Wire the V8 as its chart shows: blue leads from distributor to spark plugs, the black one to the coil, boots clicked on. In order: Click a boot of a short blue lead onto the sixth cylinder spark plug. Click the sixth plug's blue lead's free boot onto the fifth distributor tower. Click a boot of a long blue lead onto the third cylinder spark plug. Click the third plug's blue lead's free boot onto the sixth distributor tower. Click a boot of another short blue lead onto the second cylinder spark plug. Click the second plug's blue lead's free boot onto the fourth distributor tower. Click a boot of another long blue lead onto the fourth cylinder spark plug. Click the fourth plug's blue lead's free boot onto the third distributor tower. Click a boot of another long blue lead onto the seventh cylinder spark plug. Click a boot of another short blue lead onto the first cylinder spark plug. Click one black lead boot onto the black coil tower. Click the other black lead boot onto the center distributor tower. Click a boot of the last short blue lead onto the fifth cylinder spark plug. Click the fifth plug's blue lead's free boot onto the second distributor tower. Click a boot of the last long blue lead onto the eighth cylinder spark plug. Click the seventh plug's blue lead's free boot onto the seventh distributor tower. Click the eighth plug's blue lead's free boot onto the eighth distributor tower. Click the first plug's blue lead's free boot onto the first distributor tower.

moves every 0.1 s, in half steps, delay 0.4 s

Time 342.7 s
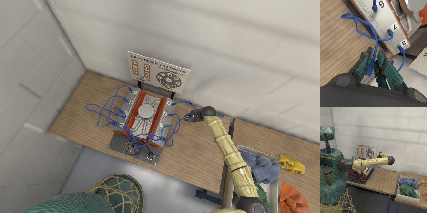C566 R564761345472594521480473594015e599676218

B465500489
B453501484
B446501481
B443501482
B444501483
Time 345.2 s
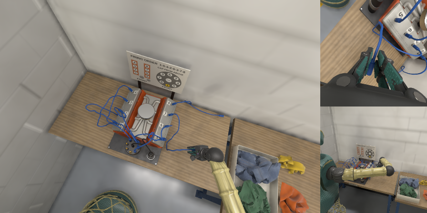C566 R564755289474593526492471595015e588674156

R419408511521512494500
R409416515522512492500e499482496
R405428515522512492500
R403438517523512494500
R403448517523512494500
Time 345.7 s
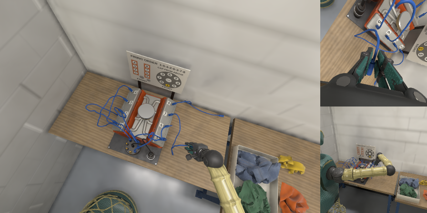C566 R553731290479589541502458591015e588667149

R403456517523512497500e493486536
R403464517523514500500e492494545
R407474516524514504500e494502543
R411482518525514508500
R419488517525514515500
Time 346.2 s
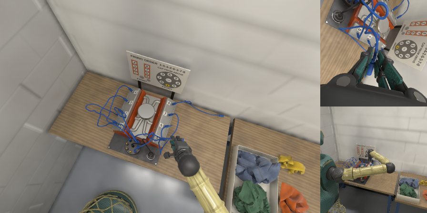C566 R526711295493578562509438578015e587660154

R421494517526514520500
R427504515526516523500
R433512513526516525500e494556543
R436518510525516531500e491572543
R441524509526516533500
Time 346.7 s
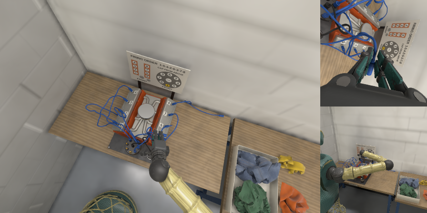C566 R504705300498564577522425562015e585661165

R444530507526516535500
R448538503527518537500
R450544499527520540500
R449548495527520540500
R449554487527522540500e461632534
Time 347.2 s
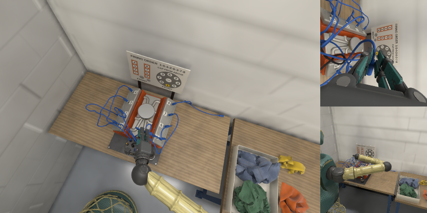C566 R486708303498543590549422539015e583676178

R448560480527524540500e452638533
R446566472526526541500e441644529
R444570463524526540500
R442576454523528538500
R441580450519530536500
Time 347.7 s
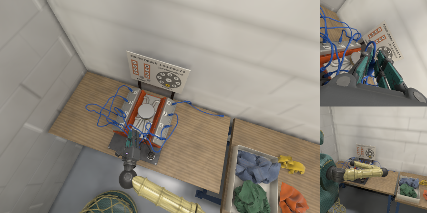C566 R472720303504520598579440510015e576704188

R440586445516532536500
R443588446516530533500e396632499
R457586463513526528500
R476576489510522522500
R504556530504514512500
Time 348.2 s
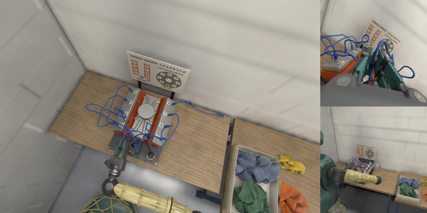C566 R456740291526503596594478475015e551748195

R525534562
R534522570
R529518561e511486504
R518510535
R506504511
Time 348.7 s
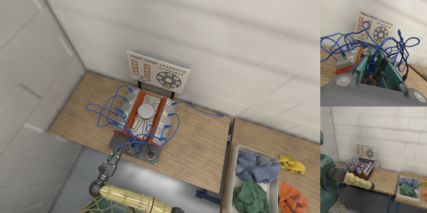C566 R450758289544501590590500456015e538763195

hold
hold
hold
hold
hold
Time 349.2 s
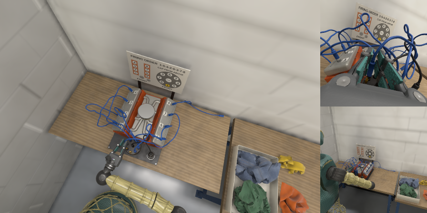C566 R455762299544501590590500456015e539762196

hold
hold
hold
hold
hold
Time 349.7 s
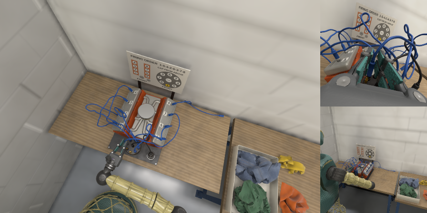C566 R455762299544501590590500456015e539762196

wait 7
R499504498501500502500
R499508498
R497510497503500500500
R497510497
R499512498
R500512500
R500512500
R500510500
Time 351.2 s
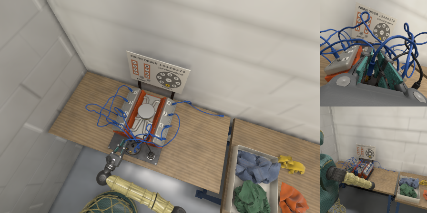C566 R455763299544501590590501456015e539762196

R497510500
R497512500
R499516498
R499518498
R497514500
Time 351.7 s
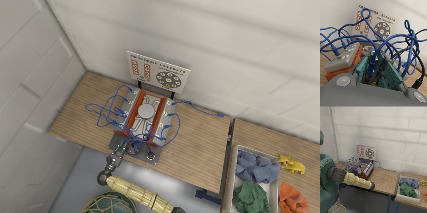C566 R455766299544500590590501456015e538763195

R497516500
R497520500
R497522500
R497520500
R497522500
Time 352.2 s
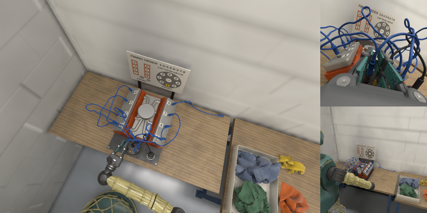C566 R455768299544499590590501456015e538764194

hold
hold
hold
R499506498
R499498498
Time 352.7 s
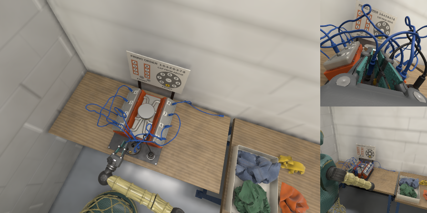C566 R455771299544498590590501456015e537764194

R499496498
hold
hold
R499498498
hold
